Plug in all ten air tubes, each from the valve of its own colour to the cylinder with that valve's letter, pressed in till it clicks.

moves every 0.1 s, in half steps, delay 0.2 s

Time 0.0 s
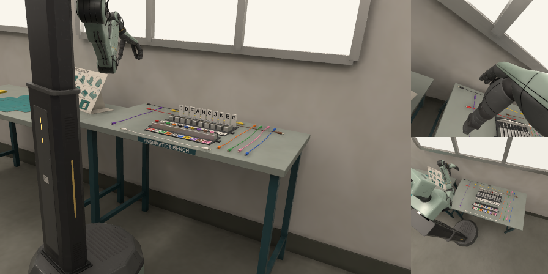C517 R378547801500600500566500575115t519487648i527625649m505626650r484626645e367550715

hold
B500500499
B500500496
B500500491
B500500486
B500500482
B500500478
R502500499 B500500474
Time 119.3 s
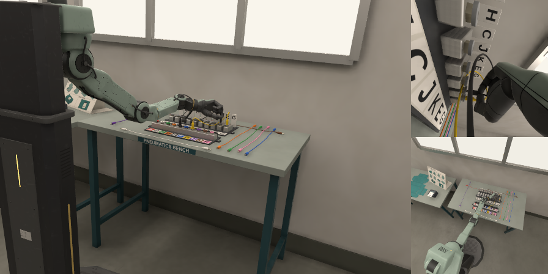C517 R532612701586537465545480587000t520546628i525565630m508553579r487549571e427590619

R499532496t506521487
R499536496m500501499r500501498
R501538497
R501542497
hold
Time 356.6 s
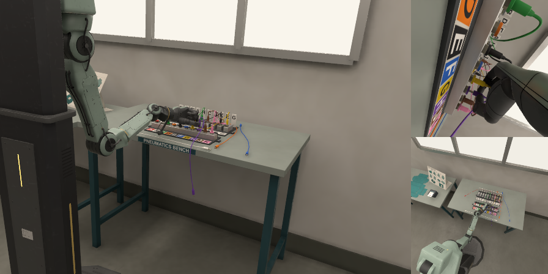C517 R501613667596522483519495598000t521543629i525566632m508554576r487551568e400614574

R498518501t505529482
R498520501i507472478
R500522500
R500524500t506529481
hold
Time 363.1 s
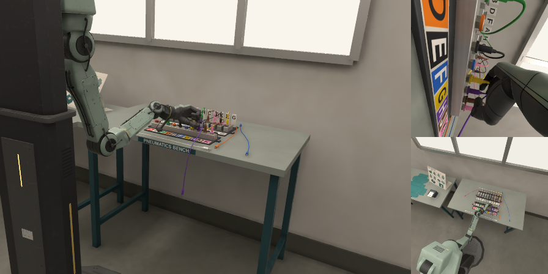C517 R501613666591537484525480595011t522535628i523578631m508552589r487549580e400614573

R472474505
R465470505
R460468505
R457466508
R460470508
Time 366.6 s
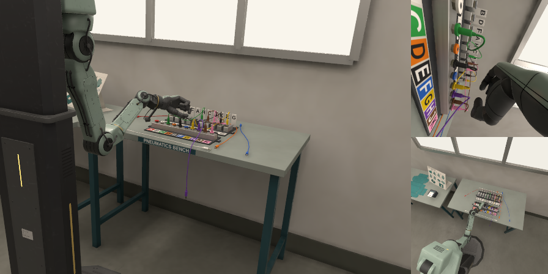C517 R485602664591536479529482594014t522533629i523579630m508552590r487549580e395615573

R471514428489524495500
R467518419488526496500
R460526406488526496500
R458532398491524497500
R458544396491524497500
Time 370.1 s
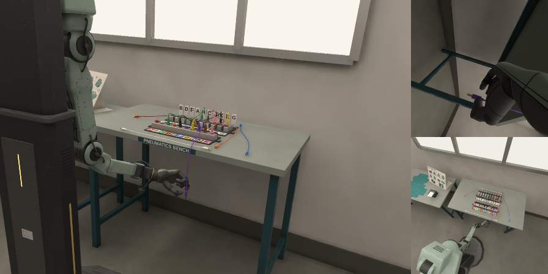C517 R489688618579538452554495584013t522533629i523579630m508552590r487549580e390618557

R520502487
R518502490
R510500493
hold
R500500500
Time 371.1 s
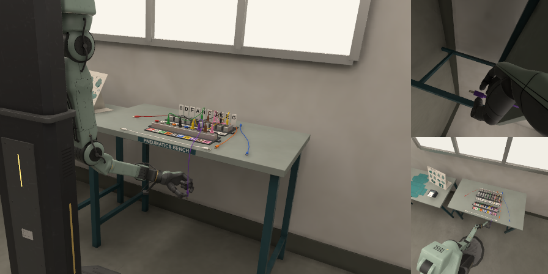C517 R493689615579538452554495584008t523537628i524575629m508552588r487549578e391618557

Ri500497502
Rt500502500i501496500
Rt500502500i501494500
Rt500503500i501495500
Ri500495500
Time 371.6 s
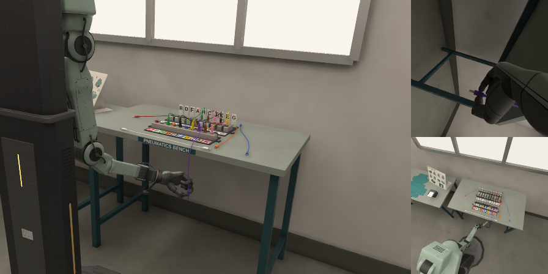C517 R493689615579538452554495584003t523539629i524571631m508552589r487549580e391618557

Rt500502498i500497498
Rt501509495i502491494m500500497r500500497
Rt502515492i503485491m500500496r500500496
Rt502518491i503483490
Rm500500496r500500497
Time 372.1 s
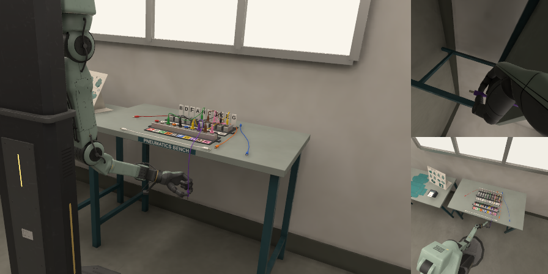C517 R493689615579538452554495584000t523541628i525567630m508552587r487549577e391618557

Rm500500496r500500497
Rm500500496r500500497
Rm500500496r500501497
Rm500500496r500501497
hold
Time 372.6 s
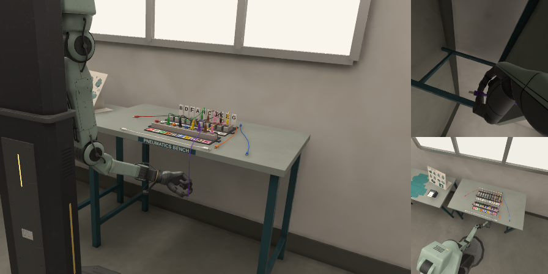C517 R493689615579538452554495584000t522542627i527567630m508552580r487549572e391618557

Rm500501497r500501497
R498498497
R490488485500502500500
R481476472501506497500m500501499r500501498
R474462462498510494500
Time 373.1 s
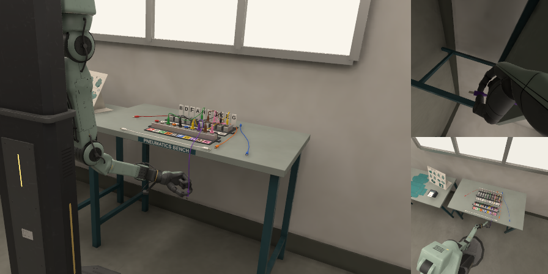C517 R492687612578538451555495583000t522542627i527567630m508553577r487551569e390618555

R469450458496514493500
R469432461496516493500
R471414464496518491500
R474394469496518491500
R476382475496518491500
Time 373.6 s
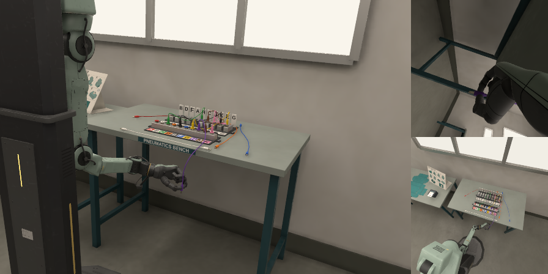C517 R483668601573532440565493575000t522542627i527567630m508554576r487551567e382618543

R482374484498514489500
R487370495499512491500
R493368512499508491500
R500370524499504491500
R505370533500502493500
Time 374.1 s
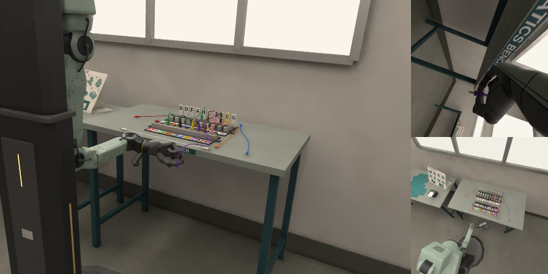C517 R479632600569526433571488569000t522542627i527567630m508554576r487551567e380618538

R506372537503500493500
R505374540503500493500
R505376543502498492500
R507376546502498492500
R508378550501498494500
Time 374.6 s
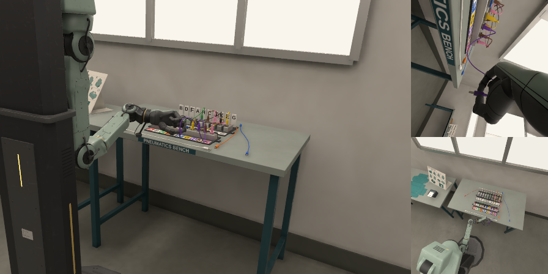C517 R480597611572524434570482569000t522542627i527567630m508554576r487551567e386619552

R509380557501496494500
R512384560503494493500
R513388566503494493500
R514392570501492494500
R517398578502492496500
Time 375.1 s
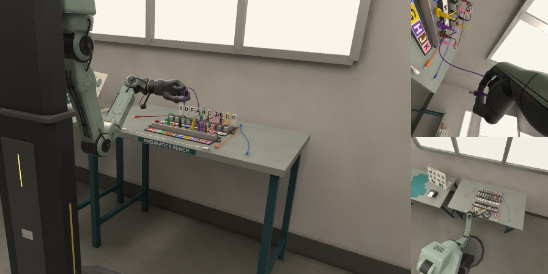C517 R483567626575522437566478572000t522542627i527567630m508554576r487551567e397613578

R518404584502492496500
R522414594501490497500
R525430604499488498500
R529454613500486500500
R533480620500486500500
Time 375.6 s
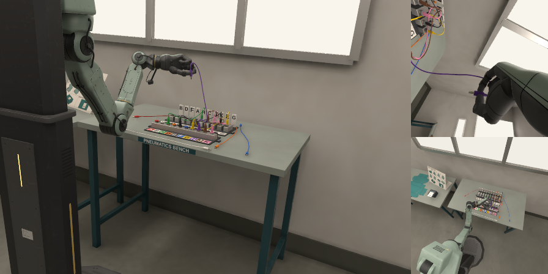C517 R489542651580521443560476576000t522542627i527567630m508554576r487551567e406598606

R536508621498486501500
R535534619498484504500
R530558612499482506500
R528576605499484506500
R525592594497484507500
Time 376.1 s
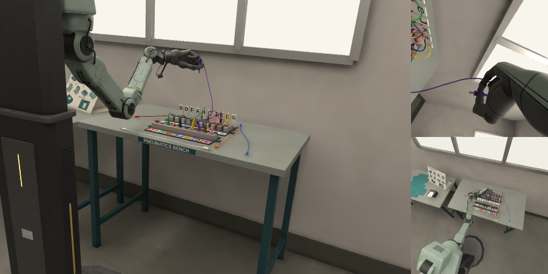C517 R499547687586522454550480584000t522542627i527567630m508554576r487551567e411585619

R520602586497482507500
R513610580498482508500
R505612574498482508500
R489614563497482509500
R475614553497484509500
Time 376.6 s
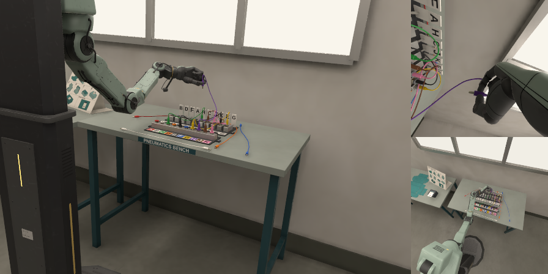C517 R503575711590526465539485591000t522542627i527567630m508554576r487551567e412581623

R470606537498486508500
R471598525497486507500
R479588512499488506500
R489574505499492506500
R496556501
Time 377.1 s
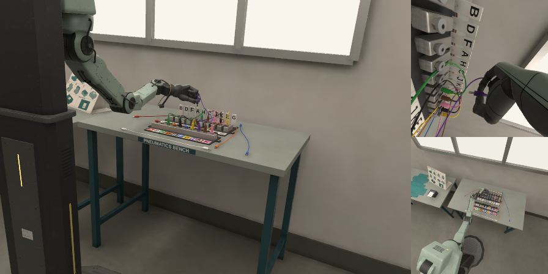C517 R496601719592531475530490595000t522542627i527567630m508554576r487551567e409582622

R500536500499496503500
R501524497
R501512497
R500506500
hold
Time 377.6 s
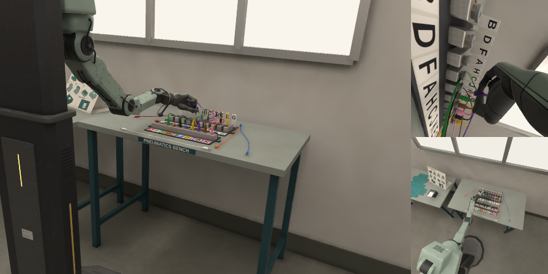C517 R496609719592532476528491596000t522542627i527567630m508554576r487551567e409584621

hold
hold
R500504500506506501500
R500508500510510500500
R501508502510510500500
R501508502510512500500
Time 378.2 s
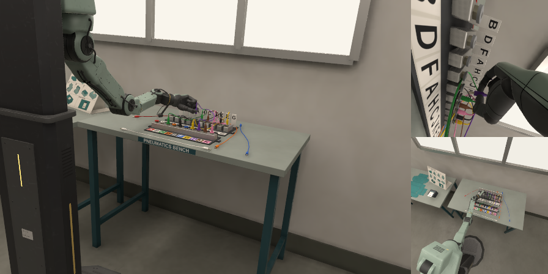C517 R496610719591533475531488594000t522542627i527567630m508554576r487551567e409582623

R501508502513512501500
R501508502510510500500
R500508500506506501500
R500508500
R500508500
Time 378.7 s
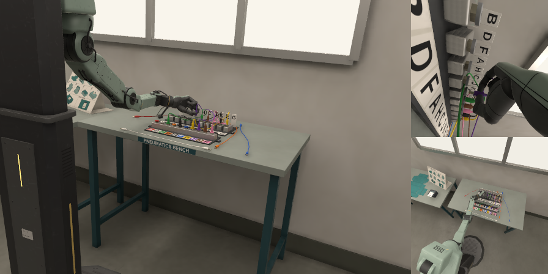C517 R496613719588537469540479589000t522542627i527567630m508554576r487551567e410575628

R500504500
R500504500
R500504500
hold
hold
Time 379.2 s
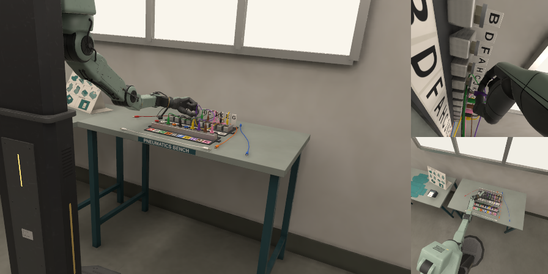C517 R496614719588537469540479589000t521542627i527567630m508554576r487551567e410574629

R500506500t504524487i503477485
R500508500t505526485i504475483
R500510500t505526484
R499514498t506527484
R499514498i506475483
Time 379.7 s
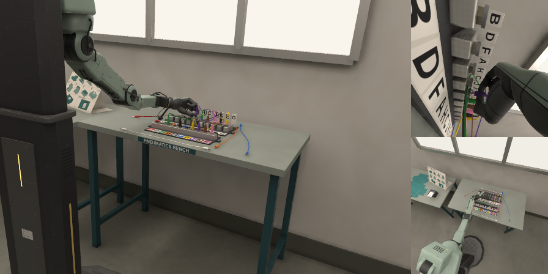C517 R496615719588537469540479589000t520543628i525566630m508554576r487551567e410573629

R502516499
R502520499t507527483i506474482
R502518499
hold
hold
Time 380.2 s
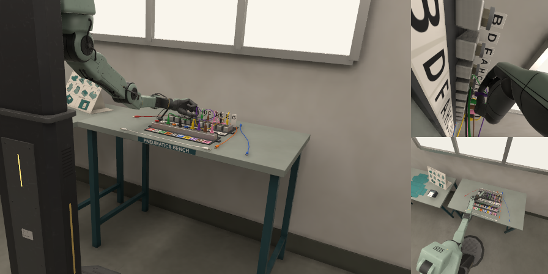C517 R496616720588537469540478589000t518543628i525566630m508554576r487551567e411571631

R501508497
R501502497t508526484i506476483
R501500497t506519489i504482489m500499503r500499503
Rt505506496i501497496m500498509r500499506
Rt503496500i499507500m500499508r500497511
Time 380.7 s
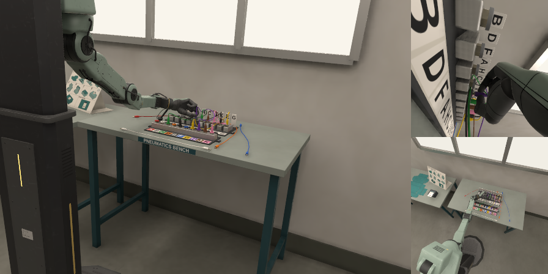C517 R496616719588537469540479589000t519543628i525566630m508554577r487551568e410573630

Rt503495500i499509500r500498510
Rt503494501i499508501m500500503r500499508
Rt501497501i499504501m500500503r500500505
Ri500500501
R500498500t499501500m500500503
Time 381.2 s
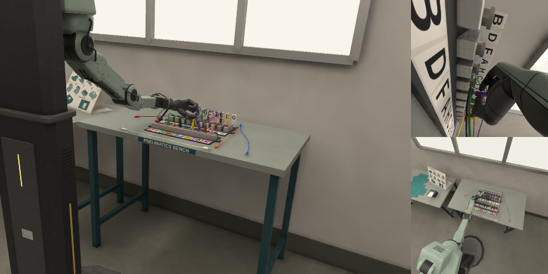C517 R496616719588537469540479589008t523537628i524576630m508552586r487548581e410573629

R500492500500496500500
R502484499498490501500m500500502
R501478497496488501500r500500498
R501476497497488499500
Rr500500498
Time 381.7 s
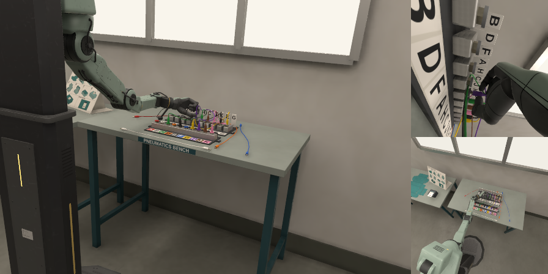C517 R496613719589537474535481592007t522538628i524575631m508552589r487548582e410580624

R500496500500498500500
hold
R500500500t500502500i500496499
Rt500504500i500494499
hold
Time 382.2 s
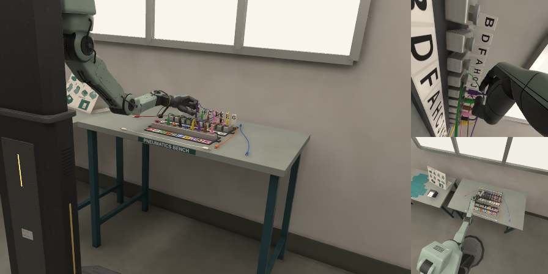C517 R496611719590537477532481593006t522539628i524574631m508552589r487548580e410583622

Rt500503500i501495500
Rt500502500i500495500
Rt500502500i501495500
Rt500503500i500501500
Rt501507497i501493496m500500499r500500498
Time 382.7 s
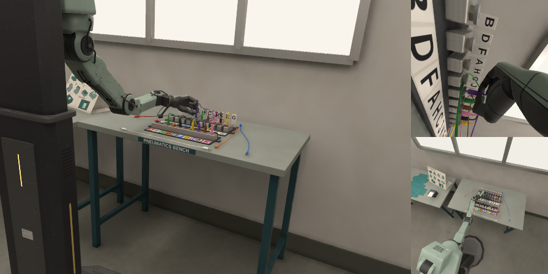C517 R496611719590537477532481593000t522543629i525567631m508552589r487548580e410583622

Rt502514493i503486492m500500496r500500496
Rt503519488i504480488
R500504500t504521487i504481488m500500496r500500496
R500508500t504522487i504481488m500500496r500500497
R499512498m500500496r500500497
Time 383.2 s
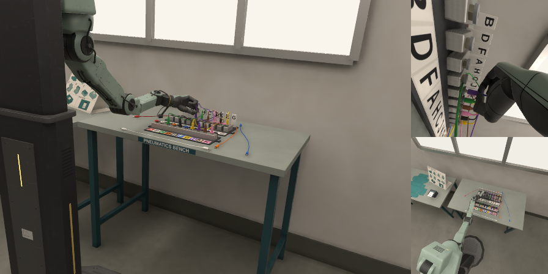C517 R497611719590537477532481593000t521545628i525564629m508553585r487548576e410583622

R499516498i504480487m500500496r500500497
R499520498m500500496r500501497
R499522498
R499526498m500500497r500501497
R498528497
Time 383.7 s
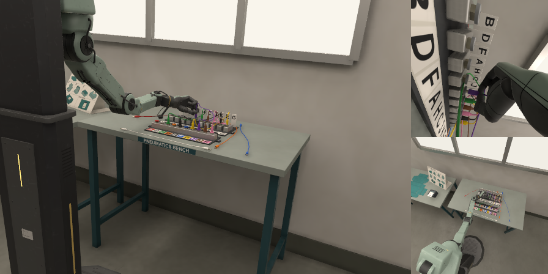C517 R496612719590537477532480593000t520546628i525564630m508553578r487549571e410583622

R499532496m500501498r500501497
R499536496
R501538494
R500542493r500502499
R498536494
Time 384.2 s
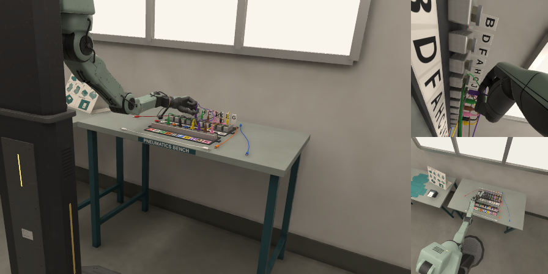C517 R496613719590537477532479592000t519547628i525564630m508554576r487550568e410582623

hold
hold
R498518494
R498504494
R499502496t505513492i503486492m500500503r500498503
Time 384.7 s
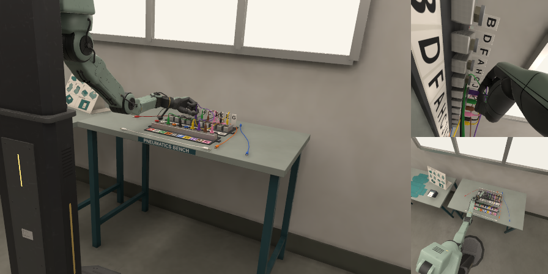C517 R496613719590538477532479592000t519547628i525565630m508554576r487552567e410583622

Rt503500498i500501498m500499508r500498506
R498502494t503491500i499511500m500500508r500497510
Rt502489501i498512501m500500505r500500508
Rt501489502i498511502m500500503r500499506
Rt500496501i499504501m500499505r500499503
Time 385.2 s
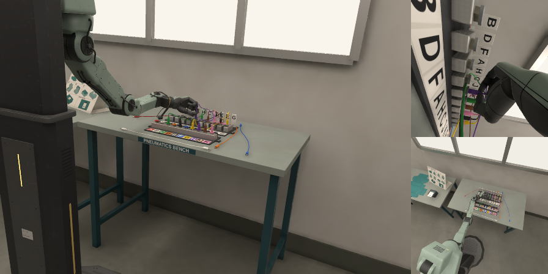C517 R496613718590537477532481593004t522540628i524573630m508553584r487549576e409584621

Rr500499502
R498500501t500499500
R492496503t500499500
R483490504
R477482506
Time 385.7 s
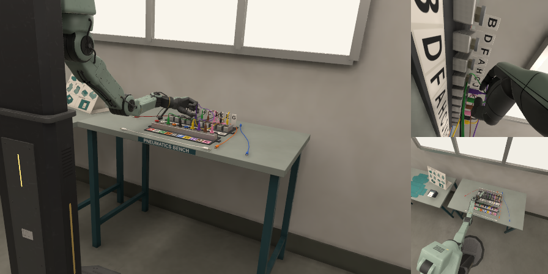C517 R496613719590537477532481593011t522535629i523578631m508552589r487548580e409584621

R475474505
R481458503
R488446503
R494440502
R494440502
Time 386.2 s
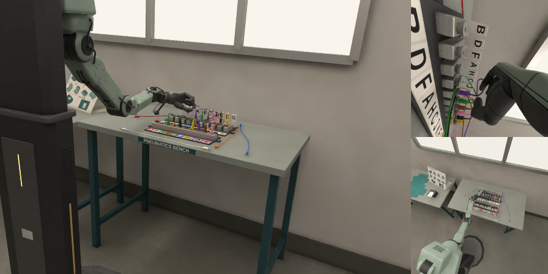C517 R490603720590537477532481593011t522535629i523578631m508552589r487548580e406585621

R494440502
R494446502
R496468501
R498490501
hold
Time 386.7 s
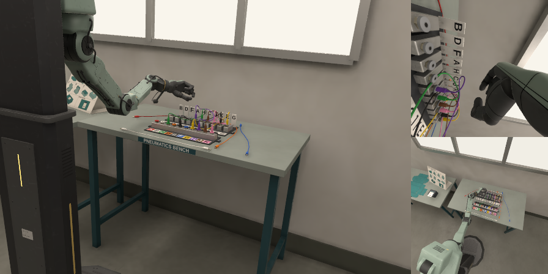C517 R488589720590537477532481593011t522535629i523578631m508552589r487548580e406583623

hold
R494480499498496511500
R486462500495490525500
R463468503493484536500
R440488507490480543500
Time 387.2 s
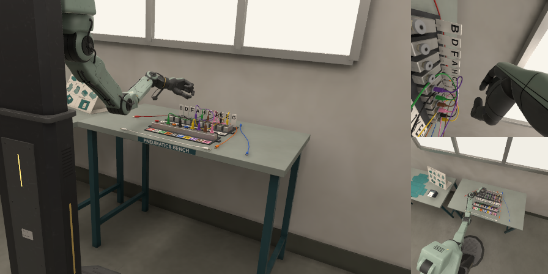C517 R487585721587545479530486594011t522535629i523578631m508552589r487548580e407583623

R421504512491478544500
R411518515491476547500
R401528514491476547500
R396532515491476547500
R394538514491474547500
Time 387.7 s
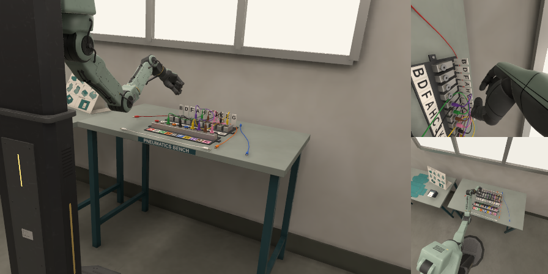C517 R464589724565576491510503599011t522535629i523578631m508552589r487548580e407580625

R391540514491474547500
R391542514490474546500
R394540514490474546500
R401538511491476547500
R410536510492476549500
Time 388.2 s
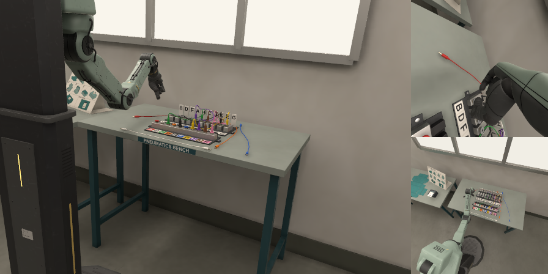C517 R429601729526597495479510597011t522535629i523578631m508552589r487548580e406577628

R422534510492474549500
R431530508491474547500
R441526509493478543500
R451524507495482539500
R472516502497490524500
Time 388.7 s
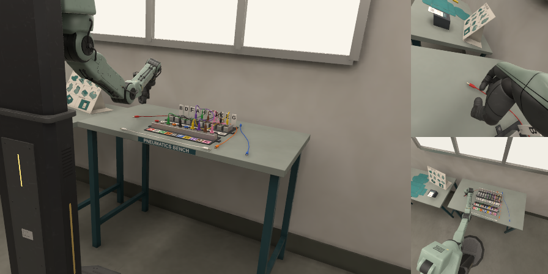C517 R409608731489599490455504589011t522535629i523578631m508552589r487549580e410570632

hold
R500502500
hold
B501500500
B509500500
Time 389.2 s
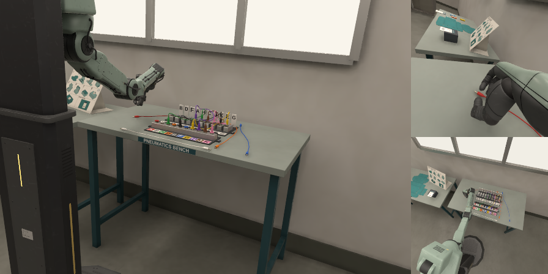C517 R405610731480597488451500587011t522535629i523578631m508552589r487549580e411567633

B522500500
B534500500
R503508508498500501500 B541500500
B540500500
B532500500
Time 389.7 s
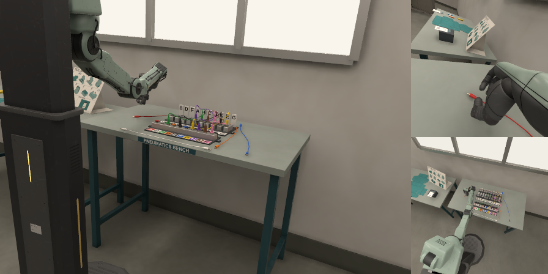C517 R410610744479597488451500587011t522535629i523578631m508552589r487549580e416568646

B518500500
hold
hold
hold
hold
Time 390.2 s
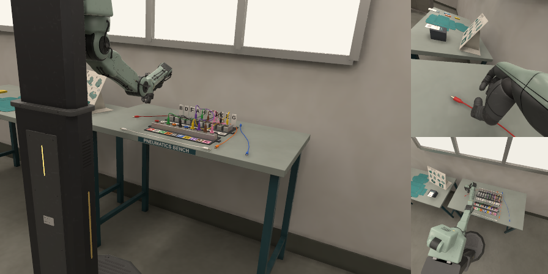C517 R413610753479597488451500587011t522535629i523578631m508552589r487549580e419567654

hold
hold
hold
hold
hold
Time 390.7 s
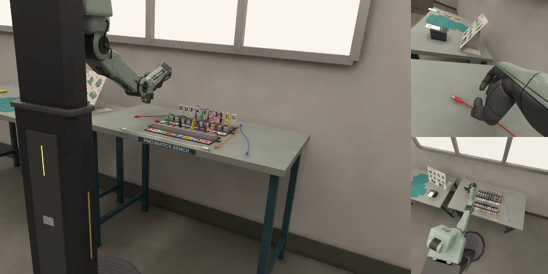C517 R413610753479597488451500587011t522535629i523578631m508552589r487549580e419567654

hold
R500510500
R500520500
R500532500
R500540500
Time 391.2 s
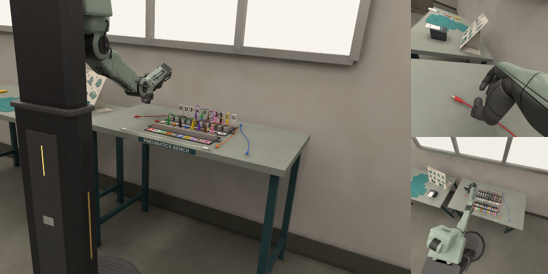C517 R413612753479597488451500587011t522535629i523578631m508552589r487549580e419568654

R500546500
R500544500
R500532500
R500520500
R500510500
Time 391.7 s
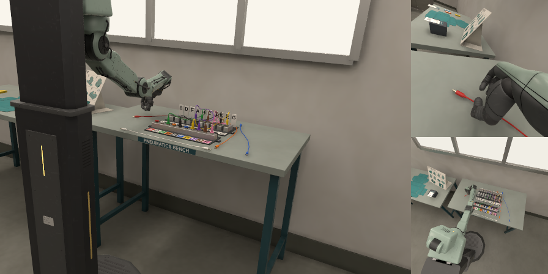C517 R413623753479597488451500587011t522535629i523578631m508552589r487549580e419568654

R500506500
hold
hold
R500500500
hold
hold
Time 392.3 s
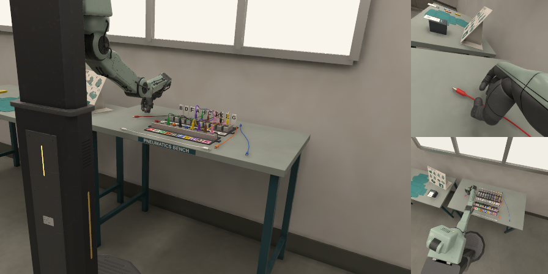C517 R413625753479597488451500587011t522535629i523578631m508552589r487549580e419568654

hold
R488506493
R478512486501502502500
R473514482
R473512485500502500500
R473514485
R475516485
